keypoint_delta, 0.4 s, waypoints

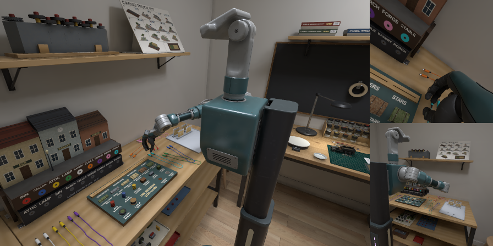R -197 579 914, 0 100 0, -81 0 59, 13, tips 15 33 124, 23 61 125, 6 62 124, -10 40 65, -22 39 59. Base. Camera 680, 1 40 91, 100 -2 0

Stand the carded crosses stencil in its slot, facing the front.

R549496594496499501504500497t500503499i500498500m500498500r500500499l501500499 B500500500
